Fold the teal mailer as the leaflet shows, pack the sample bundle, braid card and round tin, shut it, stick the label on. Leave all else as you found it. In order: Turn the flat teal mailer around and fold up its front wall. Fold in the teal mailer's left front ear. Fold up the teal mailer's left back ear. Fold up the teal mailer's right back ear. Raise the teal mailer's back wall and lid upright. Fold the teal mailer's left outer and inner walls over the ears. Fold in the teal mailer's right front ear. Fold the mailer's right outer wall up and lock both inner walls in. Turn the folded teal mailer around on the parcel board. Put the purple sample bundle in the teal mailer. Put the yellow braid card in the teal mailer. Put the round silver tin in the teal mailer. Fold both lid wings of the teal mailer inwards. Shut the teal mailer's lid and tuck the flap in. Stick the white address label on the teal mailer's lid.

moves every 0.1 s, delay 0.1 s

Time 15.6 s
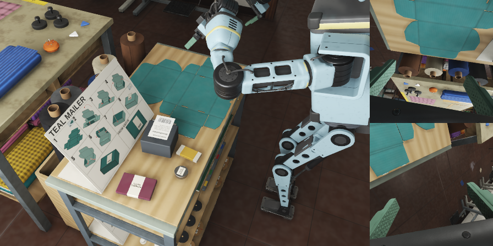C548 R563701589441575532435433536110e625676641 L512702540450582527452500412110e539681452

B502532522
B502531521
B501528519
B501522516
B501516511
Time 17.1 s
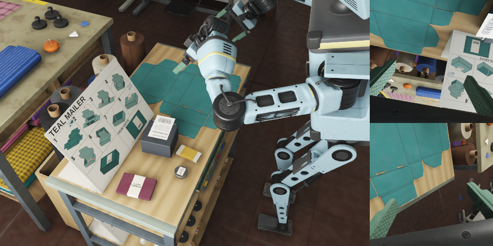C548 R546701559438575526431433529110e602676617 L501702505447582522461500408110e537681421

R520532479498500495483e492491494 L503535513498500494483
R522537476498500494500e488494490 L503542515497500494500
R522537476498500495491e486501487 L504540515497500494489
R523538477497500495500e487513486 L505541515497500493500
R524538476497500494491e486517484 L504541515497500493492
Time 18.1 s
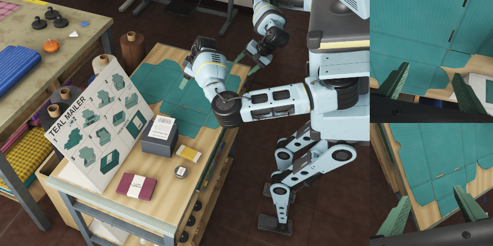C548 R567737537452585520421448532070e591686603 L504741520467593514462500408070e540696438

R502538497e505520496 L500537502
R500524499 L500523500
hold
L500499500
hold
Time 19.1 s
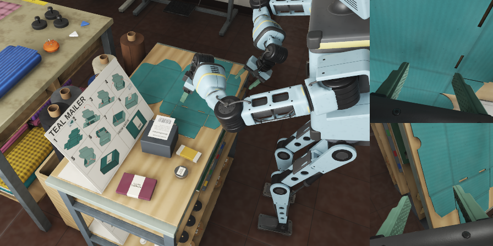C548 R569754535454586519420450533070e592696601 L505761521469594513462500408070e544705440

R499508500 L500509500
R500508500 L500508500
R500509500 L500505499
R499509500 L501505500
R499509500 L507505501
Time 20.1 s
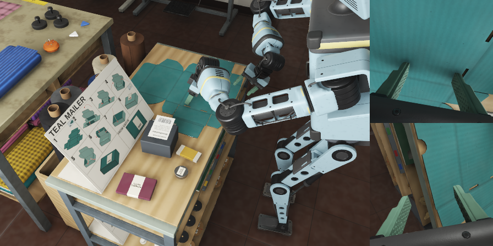C548 R569763535453586519420450533070e594701600 L511765523467593514462500407069e545708441

R499509500 L521505505
R499508500 L519505505
R499508501 L514505503
R499509501
R499510501
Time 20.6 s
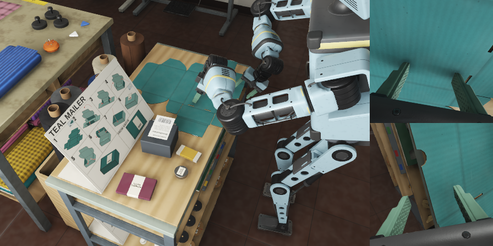C548 R568768535453586519420450533070e595703599 L518765525468594514462500407069e546709442

R499509500
R499505500
hold
hold
R494501502499499498500e498494502 L503505500499500499500
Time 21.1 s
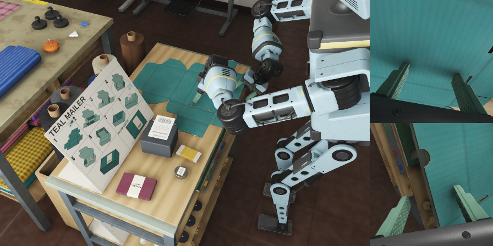C548 R568771535452586520421448533070e596705599 L519765525467594514462500407069e546710442

R489498504e497490504 L503506500499499499500
R485496505
R486494504
R487493504500499500500
R489492504
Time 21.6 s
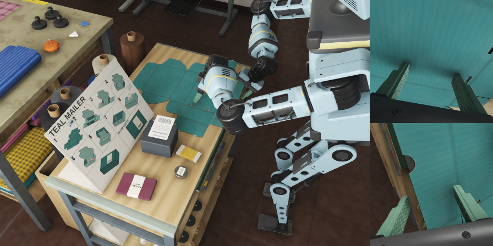C548 R563769537454587519420450533070e594701600 L519765525467594513463500407069e546710442

R493489503499499499500
R496486502499499498500
R495484503498500495500
R492483504497500491500
R488483505495500488500
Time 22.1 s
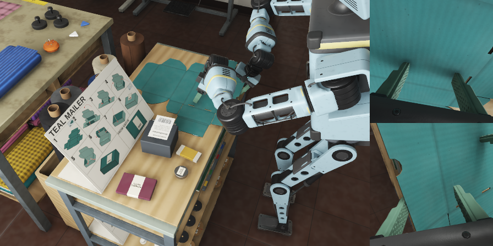C548 R560763538458589516417455532071e594696603 L519765525467594513464500407069e546710442

R484485505494500485500
R481487506494500484500
R481490506493501484500
R481495507493501484500
R482497507494500485460
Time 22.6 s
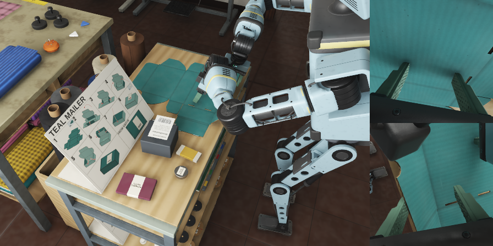C548 R554756541486599506408484536071e594688606 L519765526467593513464500407069e546710442

R489500504496500492460
R497502500499500498460
R502503499500500500460e499498500
R504503499500500500460
R504504499500501500472
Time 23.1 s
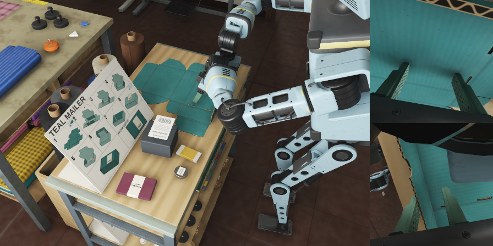C548 R550755542500600500407500536028e592687605 L519765526467594513464500407069e546710442

R504505499
R504505500501500501500
R503506500
hold
R502506500
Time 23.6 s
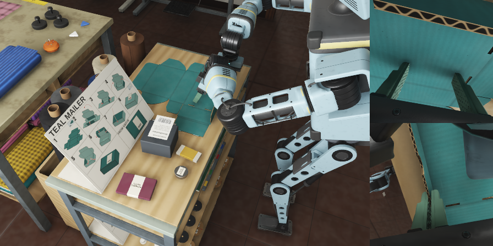C548 R552755541499600500407500537003e593688605 L519765526467594513464500407069e546710442

hold
hold
R501503501 L502492500499500499500
R501500501 L501479498499499499500
R501498501 L494469489
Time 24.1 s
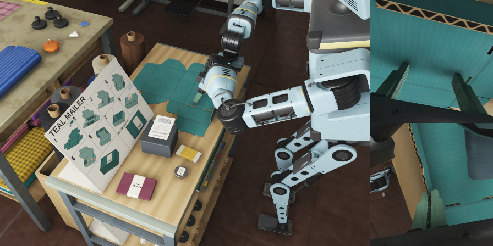C548 R553755541499600500407499537003e593688605 L520764526468594513464500407070e546710442

R502497499500501499500 L491469478
R504498496500504499500 L487471469
R507500494500508499500 L486473465
R511501491500513499500 L486475464
R513501489500517499500 L487477465
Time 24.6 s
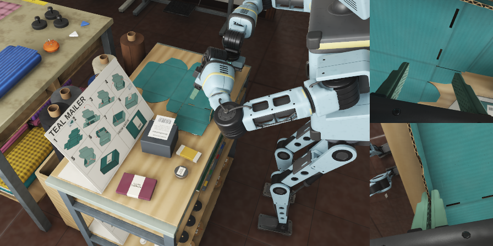C548 R554754539499600500409499542003e593687605 L514748513467594512464500407070e542702430

R512501488500519499500 L489485464
R511501487500519499500 L490492463
R509501487500518499500 L492496464
R506501487499518499500 L493496466
R501500486499519499500e494503490 L498498477500500501500
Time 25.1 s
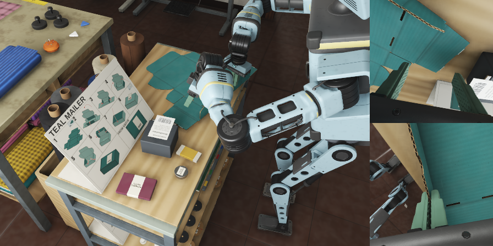C548 R560754533499600500429499570003e592691602 L509739493467594512464500407070e543697411

R497501486499519499500e493502488 L504500488501500502500
R494501486500518499500 L507501494502500503500
R493501487500519499500 L507501494501500504500
R493501487499519499500 L506500494501500504500
R492500488499519499500 L506500494502500504500
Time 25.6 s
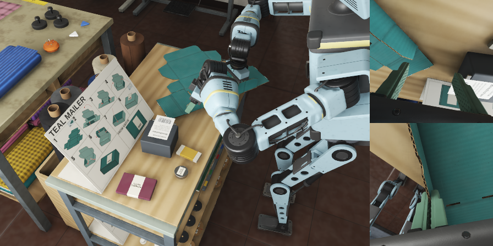C548 R558754525499600500458499591003e588693596 L510739485463592514464500407070e546696402

R491500488500519499500 L507501494502500503500
R490501489500519500500 L507501494501501503500
R489501490499518500500 L507501494501501504500
R488500491499518499500 L507501494502500504500
R488500491499518499500 L507501494502500504500
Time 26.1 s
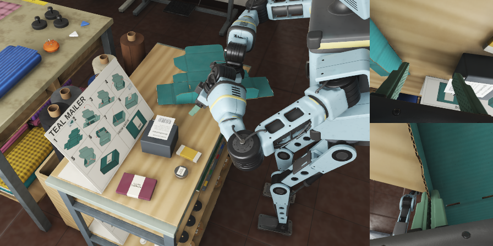C548 R553754519499600500494500600003e585696589 L514739482456588517463500407070e549697396

R488500492500519500500 L506500494502500504500
R488501493500519500500e495500489 L506500494501500503500
R487501494499518500500 L507500494501501503500
R486500495499518500500 L507501493502501504500
R486500496499519500500 L506501493502500504500
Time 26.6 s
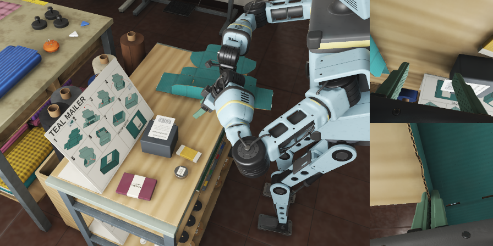C548 R546754515500600501529499596003e582697582 L518739478451585520463500407070e552697391

R486500497499519500500 L506501494501500504500
R486501498499518500500 L507500494501500504500
R485501499499518500500 L507500494502500504500
R485500501499519500500 L507501494502501503500
R486500501499519500500 L507501494501501503500
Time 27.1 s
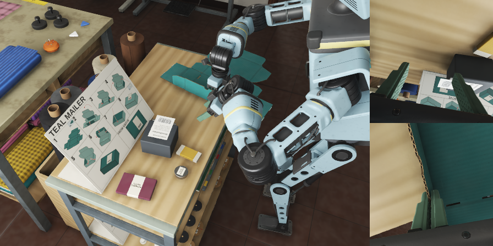C548 R538754513500600501560500580003e581698577 L521739475444580523463500407070e556698385

R486500502499519500500e498498495 L507500496501500504500
R486500504499519500500 L513502509
R487500505499518500500 L520504522
R487501506499518500500 L524504529
R488501507499519500500 L524504529
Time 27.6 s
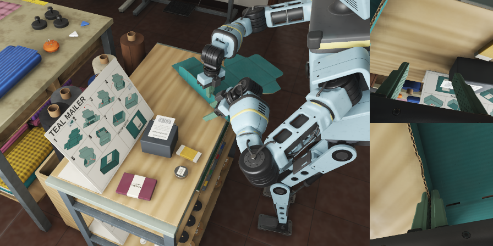C548 R531754515500600501585500553003e580698574 L528740478440577524462500407070e557701388

R489500507499519500500 L523504528
R489500508499519500500 L523505528
R489500509499518500500 L523505528
R491500509499518501500 L521507528
R492501510500519501500e500498504 L515512526
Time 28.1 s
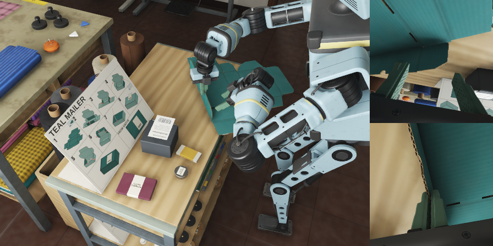C548 R524754519501600500598499519003e580698572 L541743494441577524462500407070e552712407

R492501511500519500500 L509517524
R493500512499518500500 L507519523
R494500513499518501500 L507519524501501500500
R495500513499518501500 L506519524
R496500512499518501500 L506520524
